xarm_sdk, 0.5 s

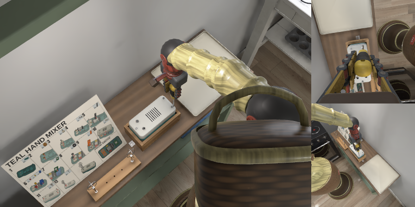R 480 94 292, 2 -4 -100, -96 -28 -1, 30. Base. Camera -38 339 1439, 39 -13 -91, -33 -94 -1
arm.set_servo_cartesian([479.6, 94.0, 292.1, -179.6, -2.5, -73.8])
arm.set_gripper_position(195)
base.move(0.0, 0.0, 0.0)

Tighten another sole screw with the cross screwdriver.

arm.set_servo_cartesian([483.1, 92.9, 291.8, -179.5, -2.2, -142.9])
arm.set_gripper_position(136)
base.move(-0.1, -0.1, 0.0)
